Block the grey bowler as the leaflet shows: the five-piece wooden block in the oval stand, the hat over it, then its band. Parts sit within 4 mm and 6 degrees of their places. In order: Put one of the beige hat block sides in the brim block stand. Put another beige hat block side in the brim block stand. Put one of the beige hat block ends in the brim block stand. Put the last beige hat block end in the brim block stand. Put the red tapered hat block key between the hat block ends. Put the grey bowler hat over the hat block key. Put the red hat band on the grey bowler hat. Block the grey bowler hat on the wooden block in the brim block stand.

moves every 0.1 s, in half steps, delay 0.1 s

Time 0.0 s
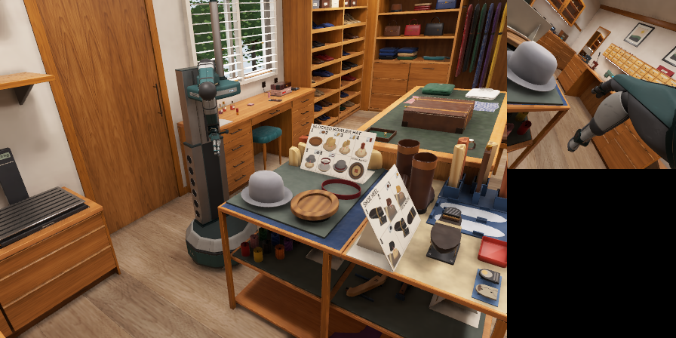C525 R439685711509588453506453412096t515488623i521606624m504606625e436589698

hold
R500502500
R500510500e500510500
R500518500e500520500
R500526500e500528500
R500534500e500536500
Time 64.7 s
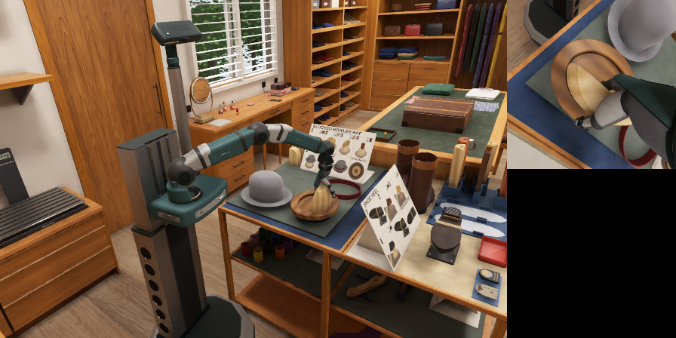C525 R581702596547580463436560548082t521519627i522613621m504619623e500611574

Rt491487498
Rt495493498
Rt498498499
hold
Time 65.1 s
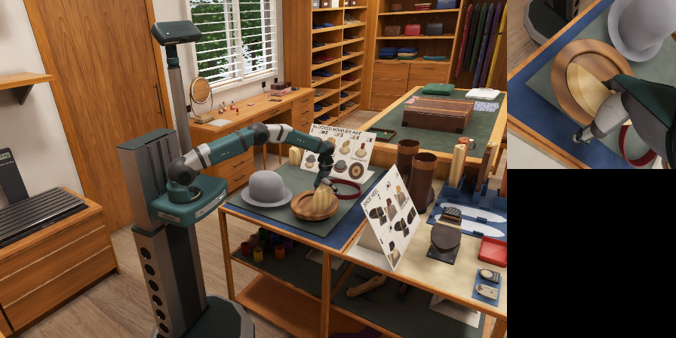C525 R581702596547580463436560548096t513499624i522613621m504620623e500611574

hold
R493496504
R488488510
R489464509
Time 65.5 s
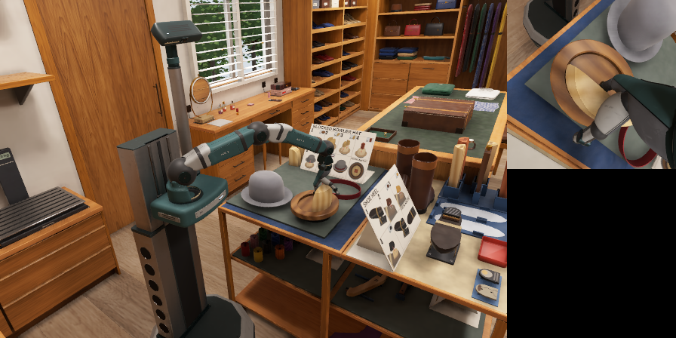C525 R580701597547580463436560549096t512499624i522609623m504620623e500610574

R494440503500500500500
R497418500
R500404500
R500398500
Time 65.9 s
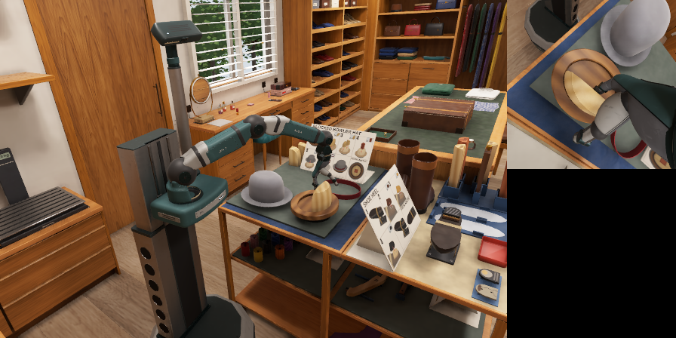C525 R579687598547580463436560549096t512499624i522606624m504620623e497603574

R498402496500504500500
R492422476500520500500
R487448455500538500500t501504501
R484472441500550500500t502506501
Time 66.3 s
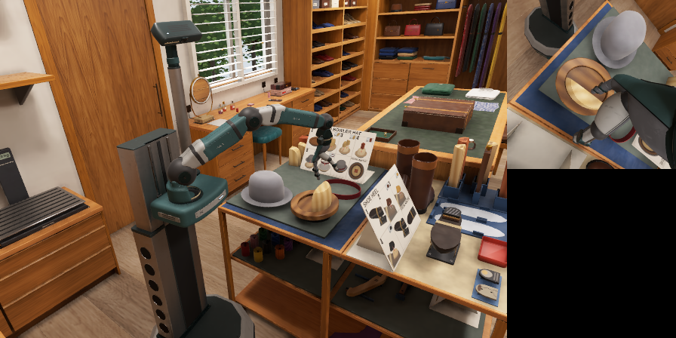C525 R578669594544580459442560555096t512499624i522606624m504620623e494594572

R481486433500558500500t502507501
R481492430499560501500t502505500
R481494427499560501500t502503500
R482494428500560500500t501502500
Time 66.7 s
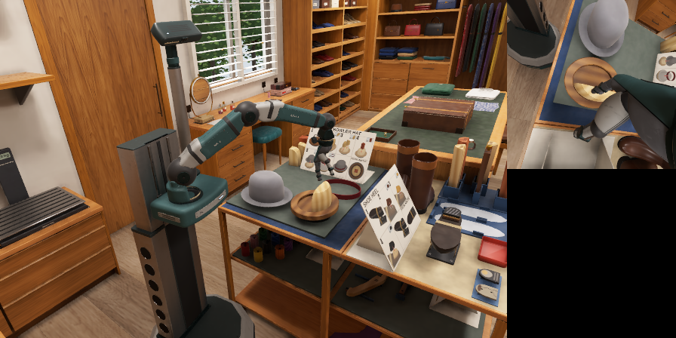C525 R573666580523580444469560574091t514506624i522606624m504620623e491586565

R482492428500560500500
R481492427500560500500
R482494425500560500500
R482494425500560500500
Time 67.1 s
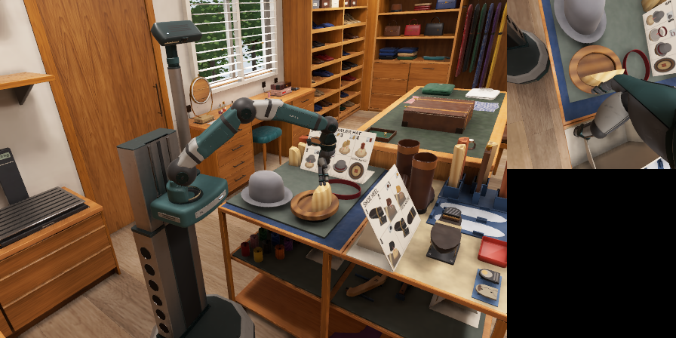C525 R568664564496580440505560580090t515508625i522606624m504620623e489581557

R481492424500560500500
R481492424500560500500
R481492424500560500500
R482494423500560500500
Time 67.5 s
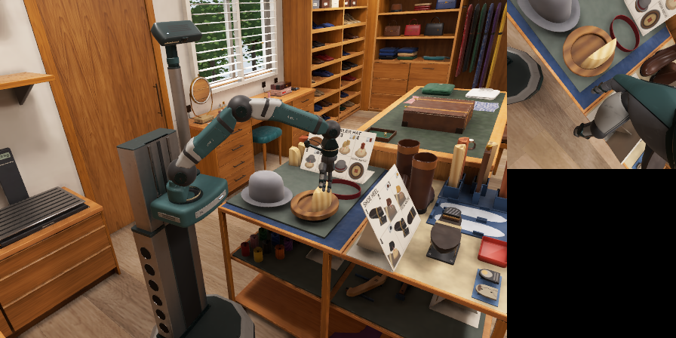C525 R563663548471580448539560570090t515508625i522606624m504620623e486577549

R482494423500560500500
R480494423500560500500
R478494421500560500500
R478492421500560500500
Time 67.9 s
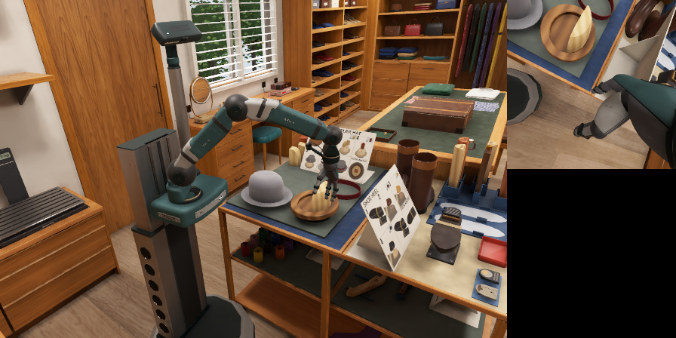C525 R558662532451580466566560545090t515508625i522606624m504620623e483574541

R478492421500558500500
R478492421500558500500
R478492421500560500500
R477494420500560500500
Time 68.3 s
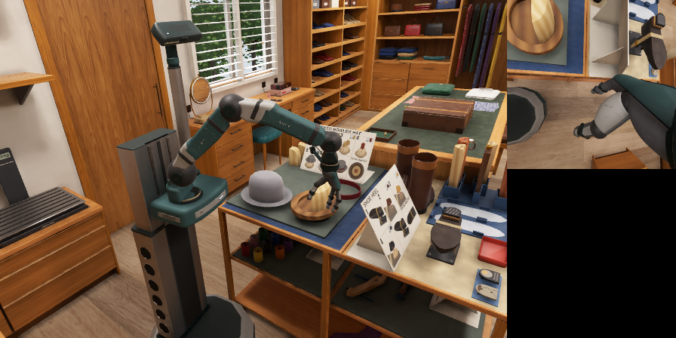C525 R553660516441580491579560512090t515508625i522606624m504620623e480572533

R480494426500554500500
R486496454500534500500
hold
R500500500
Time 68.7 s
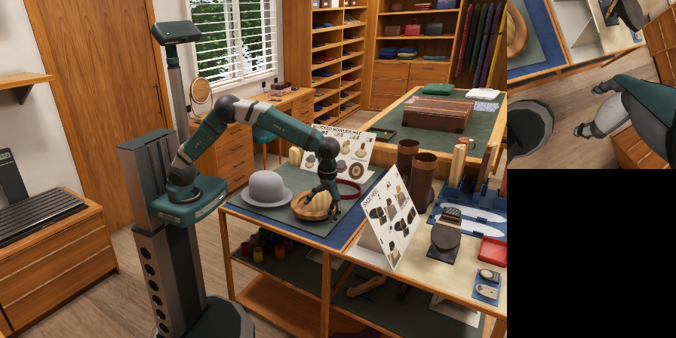C525 R549659504441580510579560487090t515508625i522606624m504620623e477571526

hold
R498500493500504500500
R489498468500526500500
R479494438500548500500
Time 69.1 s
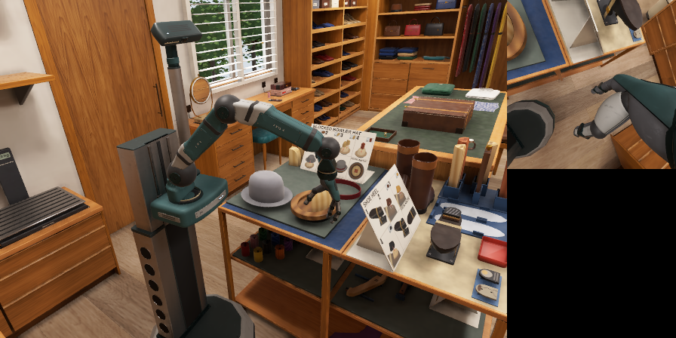C525 R549659504441580511579560486090t515508625i522606624m504620623e477571526

R472492422500558500500
R474492420500558500500
R474494423500558500500
R472494422500560500500
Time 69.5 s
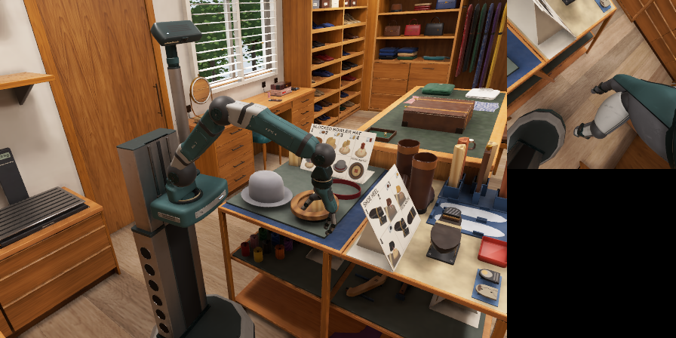C525 R544658490449580533567560457090t515508625i522606624m504620623e474570520

R472494422500560500500
R471494423500560500500
R472494424500560500500
R472492424500560500500
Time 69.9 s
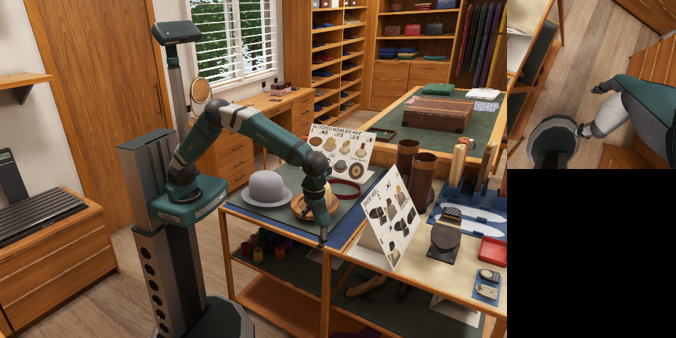C525 R538656472471580553537560430090t515508625i522606624m504620623e470570513

R471494426500560500500
R471494426500558500500
R470494427500558500500
R470494427500560500500
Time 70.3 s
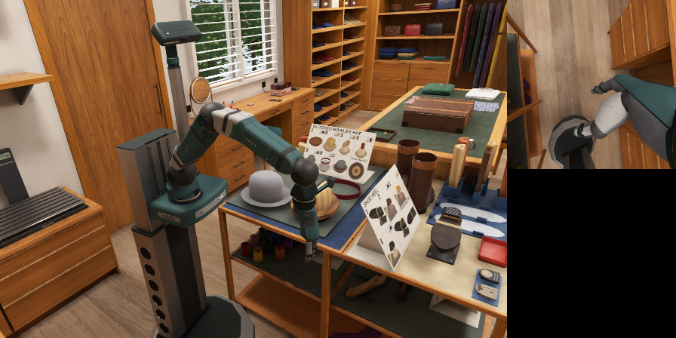C525 R533655456497580560503560420090t515508625i522606624m504620623e467572506

R470494427499560499500
R471494429499560499500
R473494430500560500500
R473494430500558500500
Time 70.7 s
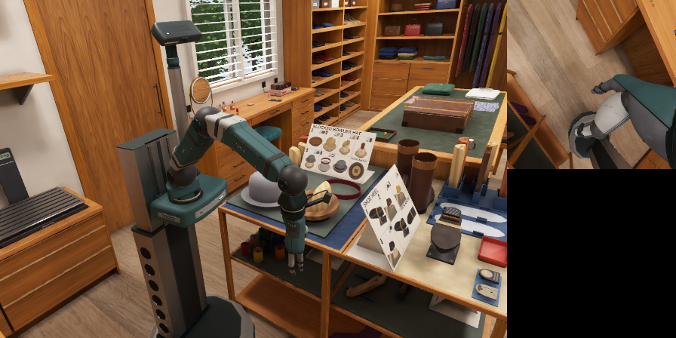C525 R527654441524580555468560427090t515508625i522606624m504620623e463573500

R471494429500558500500
R471494431500560500500
R474492431500560500500
R474494431500560500500
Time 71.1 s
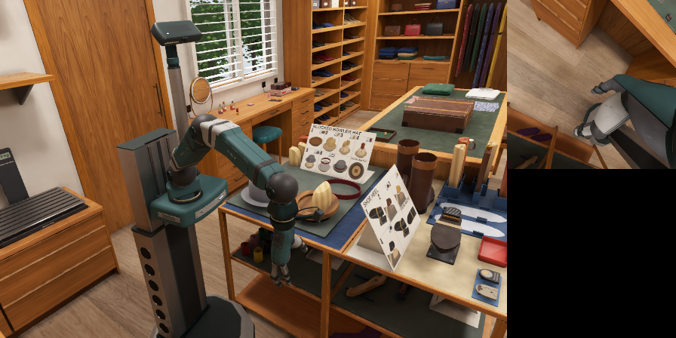C525 R522652425545580540439560448090t515508625i522606624m504620623e461577494

R474494431499560499500
R473494433499560499500
R474494431500560500500
R477494434500558500500
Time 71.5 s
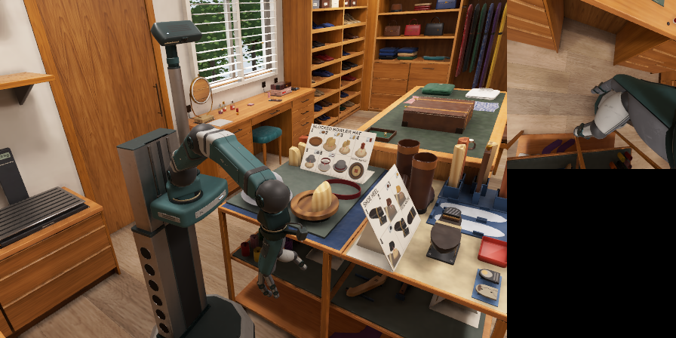C525 R516651409558580516423560479090t515508625i522606624m504620623e460583487

R479496438500554500500
R482496447500548500500
R486496459500536500500
R492498473499524499500
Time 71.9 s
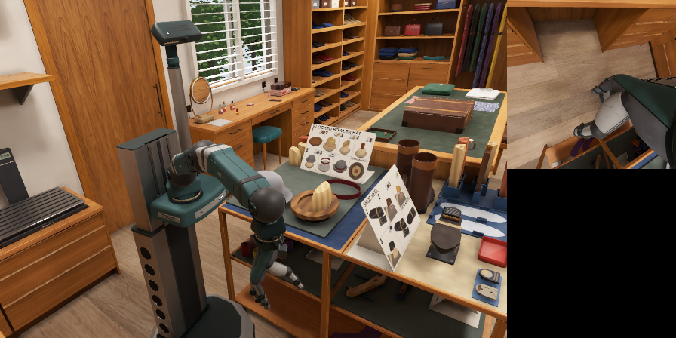C525 R512650396560580493421560510090t515508625i522606624m504620623e461594479

R497498486499512499500
hold
hold
R500500500500500500500
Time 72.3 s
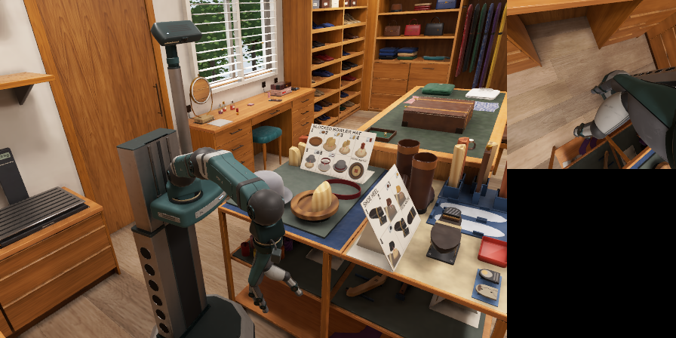C525 R511649393559580488422560516090t515508625i522606624m504620623e461598477

hold
B496500501
B490500504
R499498501 B482500507
B475500509
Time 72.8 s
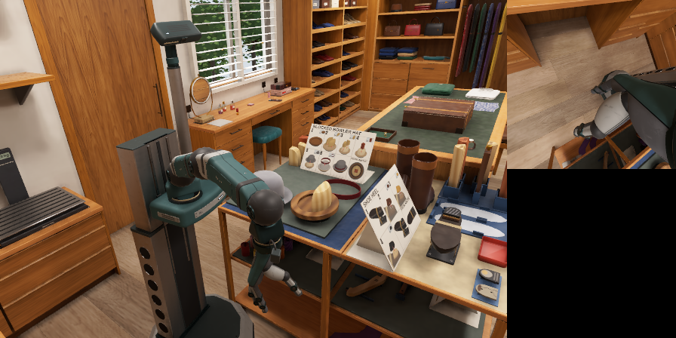C525 R510650394559580488422560516090t515508625i522606624m504620623e460598478

B467500511
B461499514
B455499517
B449499518
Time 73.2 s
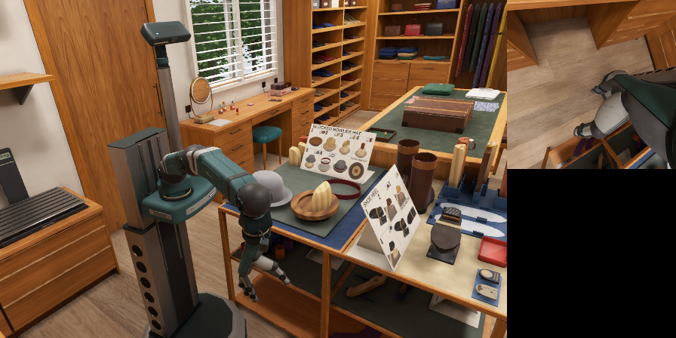C525 R504650404559580490421560513090t515508625i522606624m504620623e450598486

B443499519
B439499521
R500498503 B435499523
B432498524
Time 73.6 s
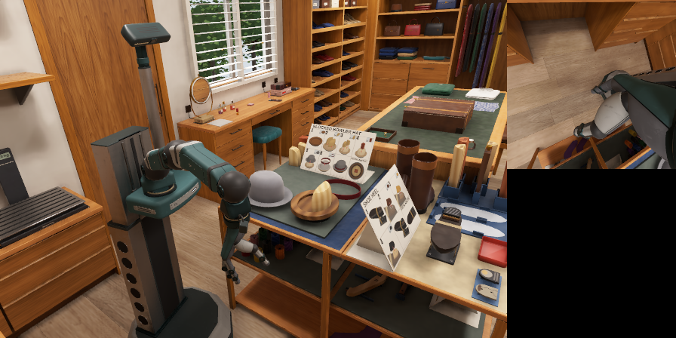C525 R491649421560580494421560508090t515508625i522606624m504620623e433598500

B430498525
B428498525
B427498525
B427498525
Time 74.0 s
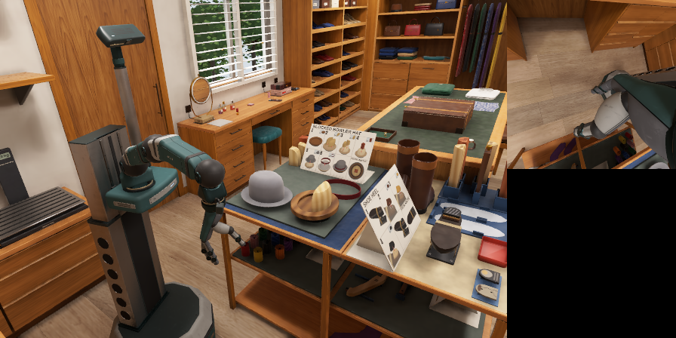C525 R475649442560580498420560502090t515508625i522606624m504620623e411598516

B428498524
B429498524
B431498524
B434499522
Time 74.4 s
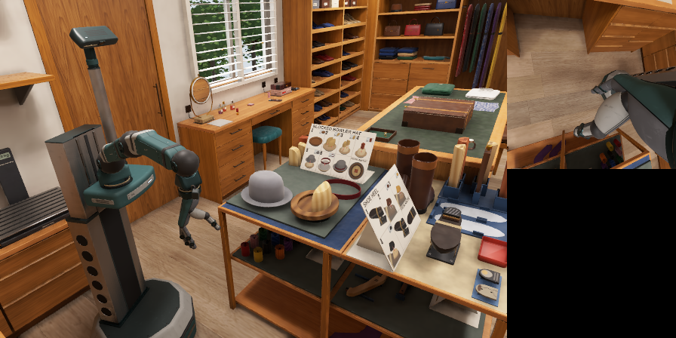C525 R455649462560580503420560496090t515508625i522606624m504620623e386598530

R501502499 B438499521
B443499521
B448499519
R501500499 B453499516
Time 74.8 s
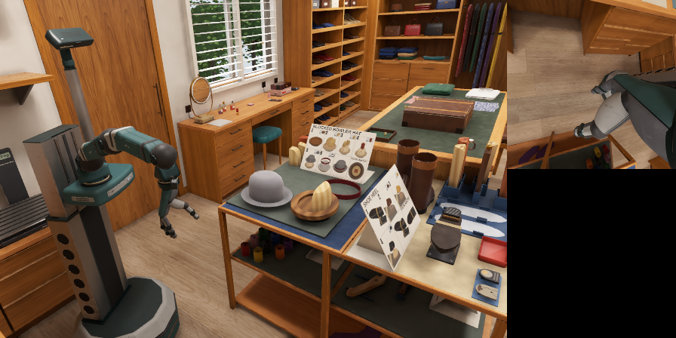C525 R437649477560580507421560491090t515508625i522606624m504620623e364598541

B459499514
B466499512
B473500509
B480500506
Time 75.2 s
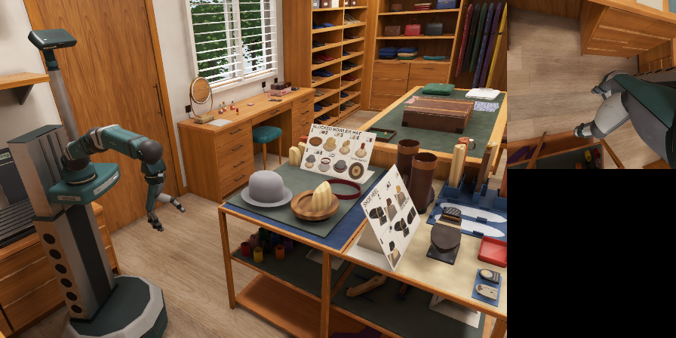C525 R425649487560580510421560487090t515508625i522606624m504620623e349598548

B488500504
B495500503
B501500506
B504500514
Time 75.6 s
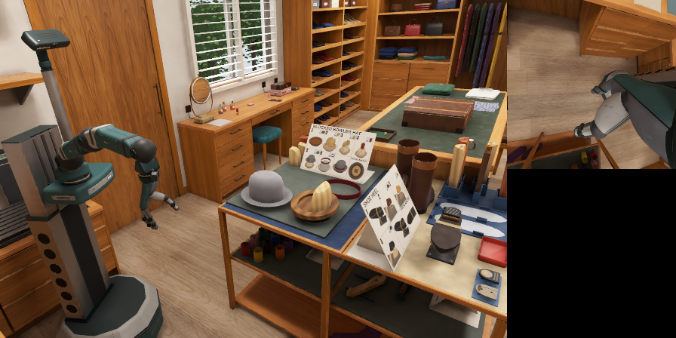C525 R420649490559580510421560486090t515508625i522606624m504620623e343598549

B506500523
R502500504 B508500532
B510500540
B512500547
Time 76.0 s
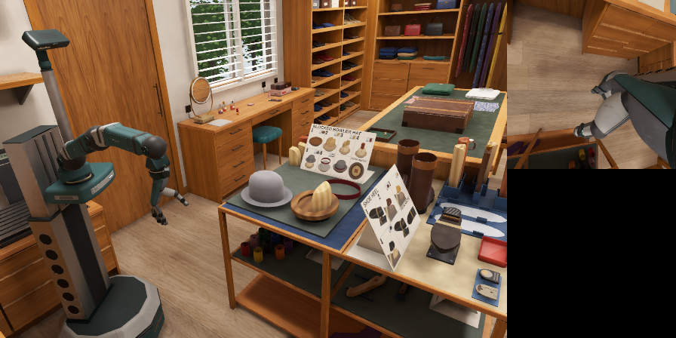C525 R429649498559580514422560482090t515508625i522606624m504620623e349598553

R501500501 B515501555
B517501562
B518501567
B519501572
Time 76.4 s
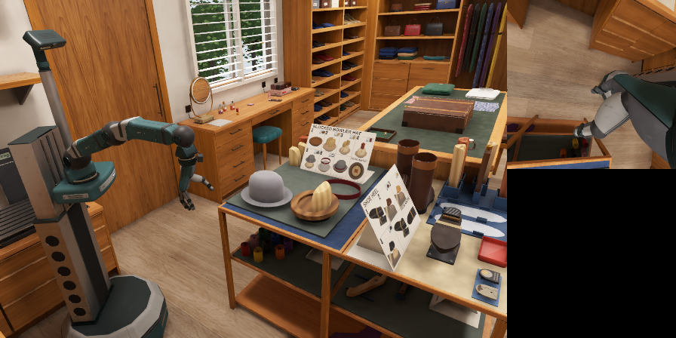C525 R449649524556580523426560470090t515508625i522606624m504620623e361598566

B520501577
R500500503 B521501580
B522502583
B522502585
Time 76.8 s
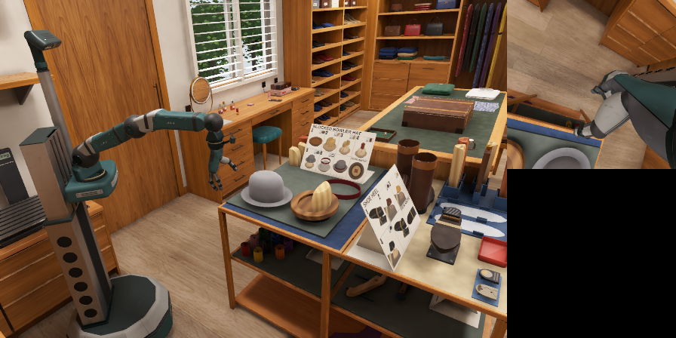C525 R470649565549580534434560455090t515508625i522606624m504620623e375598586

B522502585
B522502583
B522502583
B521502579
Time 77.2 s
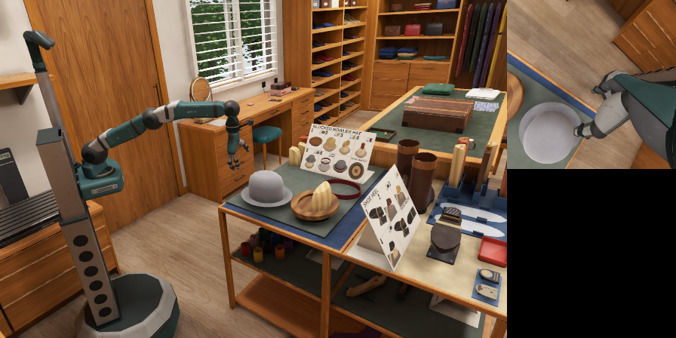C525 R482649616539580546448560440090t515508625i522606624m504620623e385598613

B520502575
B519502570
B518501565
B516501558
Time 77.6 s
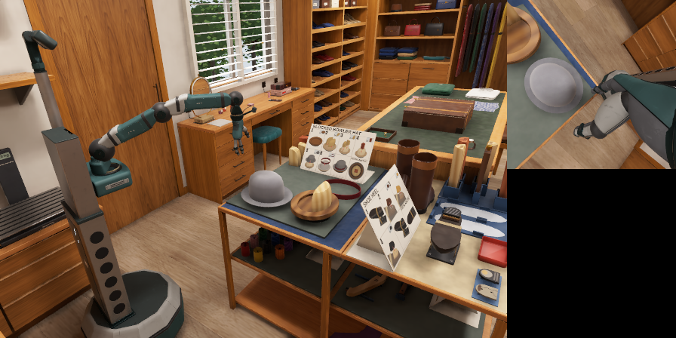C525 R483649658529580552461560430090t515508625i522606624m504620623e388598638

B514501553
R500498497 B512501546
B510501537
B508501528
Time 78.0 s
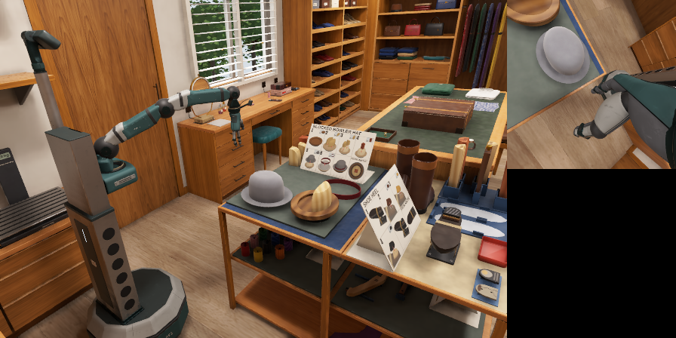C525 R476649696519580557475560424090t515508625i522606624m504620623e387598656

R501500499 B505501520
R503500497 B503501511
R501500496
hold
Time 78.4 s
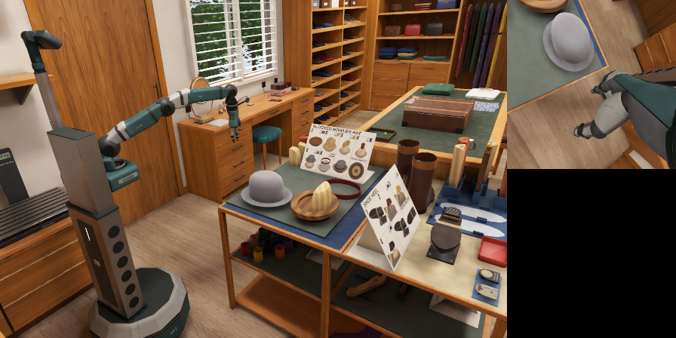C525 R472649708515580558479560423090t515508625i522606624m504620623e386598663

hold
hold
hold
B502500500
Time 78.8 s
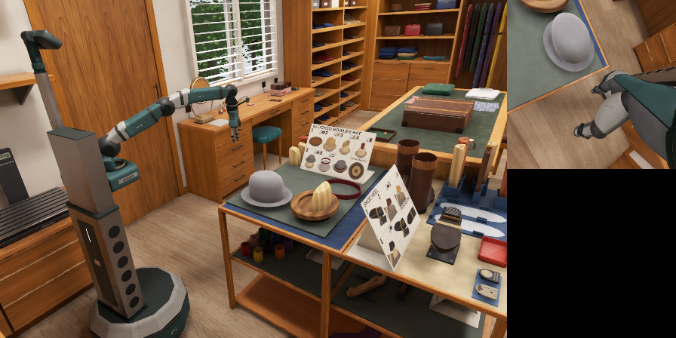C525 R472649708515580558479560423090t515508625i522606624m504620623e386598663

B507500499
B515500498
B524500495
B533500492
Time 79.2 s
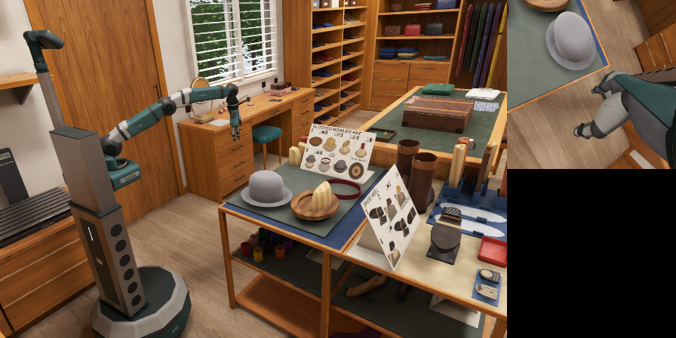C525 R473649711515580558480560423090t515508625i522606624m504620623e387598666

B541499491
B547499490
B554499491
B559499492
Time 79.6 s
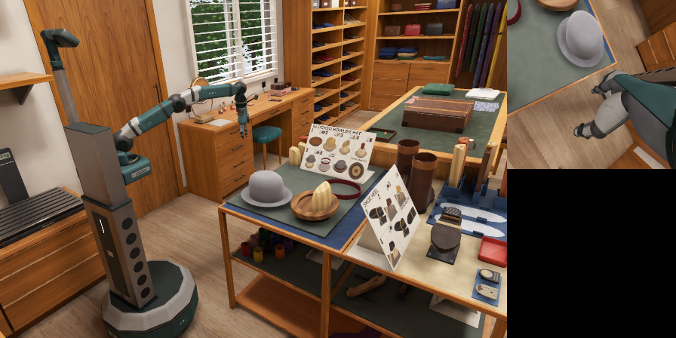C525 R486649723517580558478560423090t515508625i522606624m504620623e397598678

B564499491
B568499491
B570499491
B571499491
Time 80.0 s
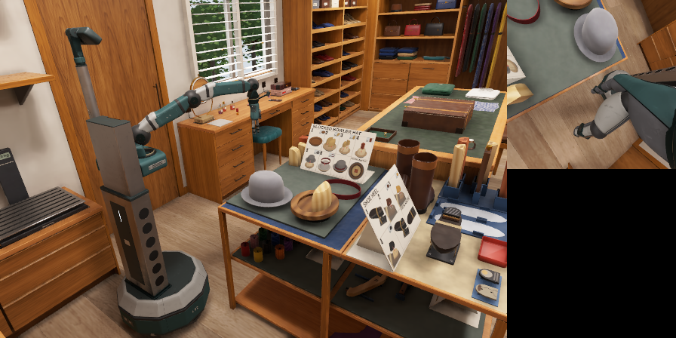C525 R505649742518580557476560424090t515508625i522606624m504620623e414598698

B572499491
B571499491
B569499492
B566499492
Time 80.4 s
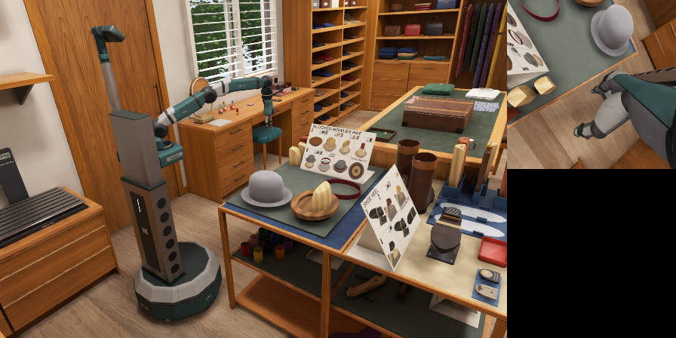C525 R523649759520580557474560424090t515508625i522606624m504620623e433598720

B561499493
B557499493
B551500495
B544500496
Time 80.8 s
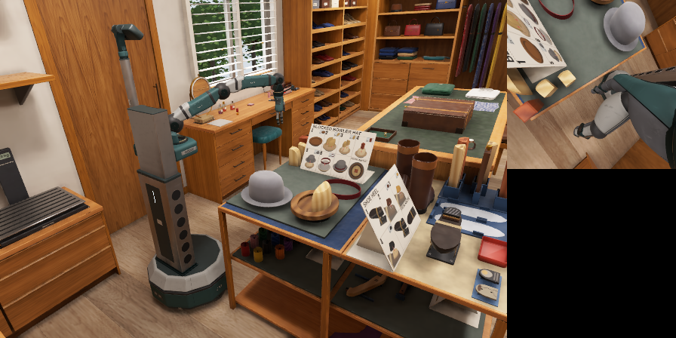C525 R543649777521580556472560425090t515508625i522606624m504620623e451598739

B537500495
B529500495
B520500497
B512500499
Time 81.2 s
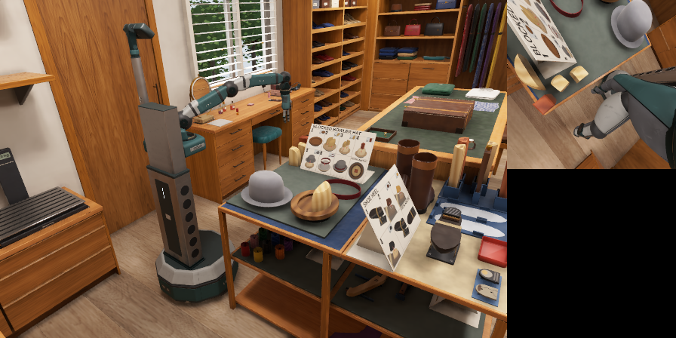C525 R554650787522580556471560425090t515508625i522606624m504620623e462598751

B506500499
B509500498
B520500496
B533500494
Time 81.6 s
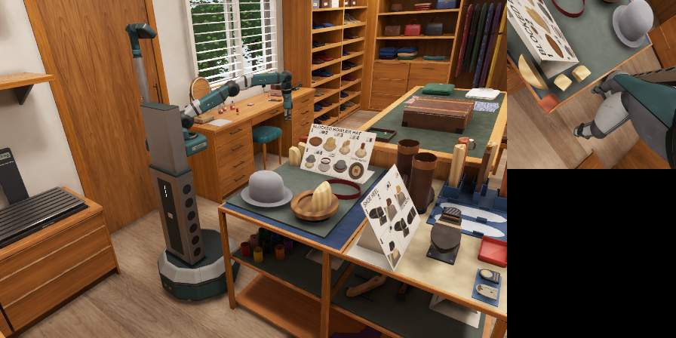C525 R556649788522580556471560426090t515508625i522606624m504620623e465598754

B544499492
B553499490
B559499490
B564499490
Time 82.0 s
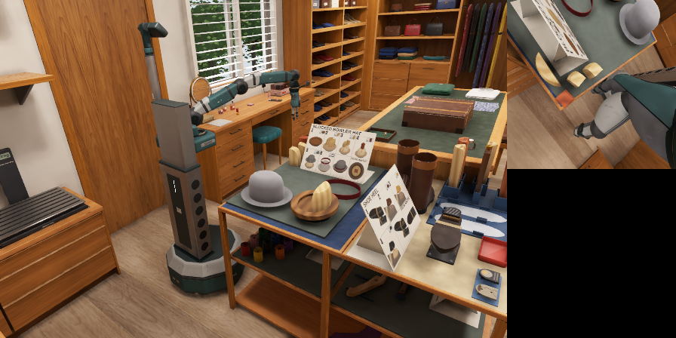C525 R571649799524580555469560427090t515508625i522606624m504620623e477598765

B566499489
B565499489
B560499489
B555499490
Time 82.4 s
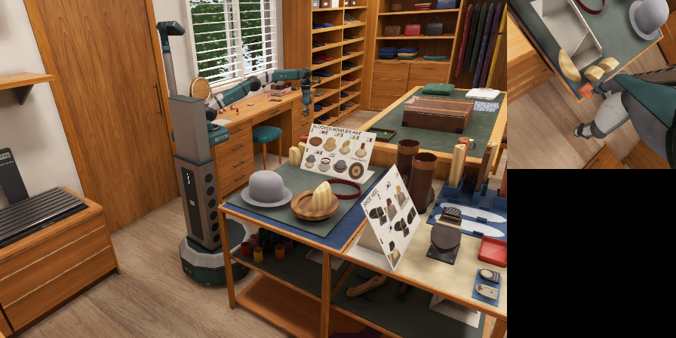C525 R592650814525580554466560428090t515508625i522606624m504620623e497598783

B547500492
B536500494
B525500495
B512500497
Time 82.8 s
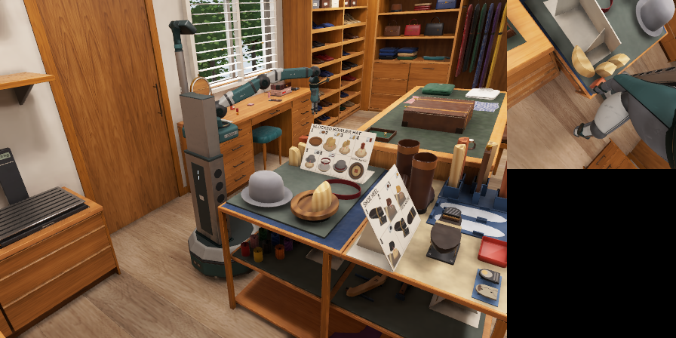C525 R607650823527580554464560428090t515508625i522606624m504620623e512598795

hold
hold
hold
hold
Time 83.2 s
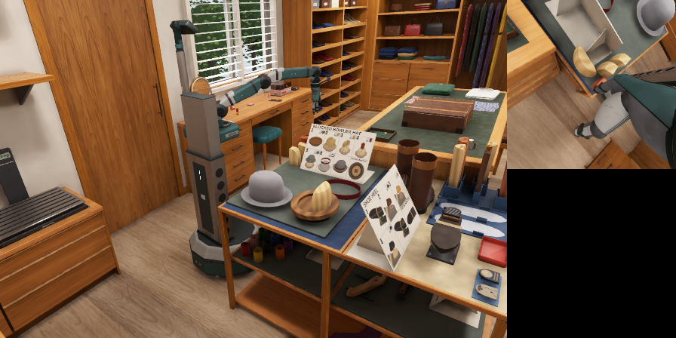C525 R608649824527580554464560429090t515508625i522606624m504620623e514598797

hold
hold
R501512487500502500500
R503526470500506500500
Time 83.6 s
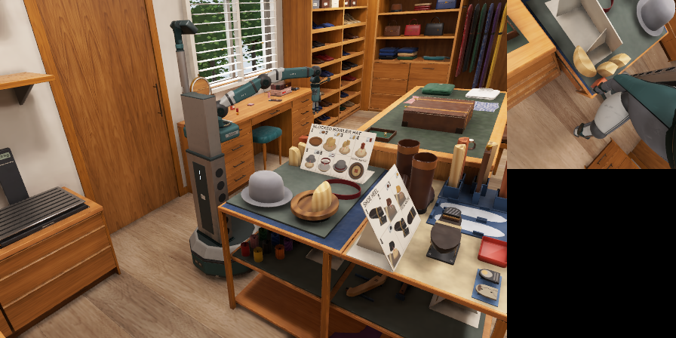C525 R608650823527580554464560429090t515508625i522606624m504620623e514598797

R506542450500508500500
R508556436500510500500
R509568426500512500500
R512572420500514500500
